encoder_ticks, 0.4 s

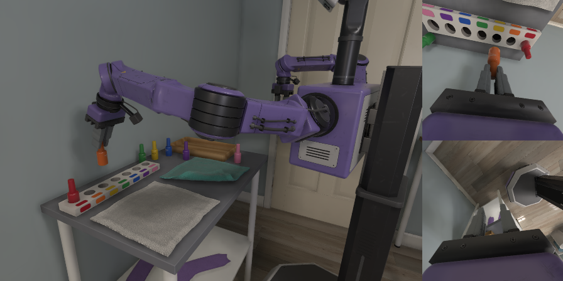R joints 170 62 30 128 -25 -105 0, 371 -270 193, 1 0 -100, -98 18 -1, 34. L joints 146 79 41 86 -63 -87 44, 547 558 168, 41 10 -91, -26 97 -1, 14. Torso joints 628. Base. Camera -145 863 390, 62 -73 -29, -76 -65 2
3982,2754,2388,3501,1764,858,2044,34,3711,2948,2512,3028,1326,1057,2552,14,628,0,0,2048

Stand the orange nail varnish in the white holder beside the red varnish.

3983,2756,2386,3502,1764,857,2044,34,3660,2978,2481,2960,1294,1161,2428,0,628,0,0,2048
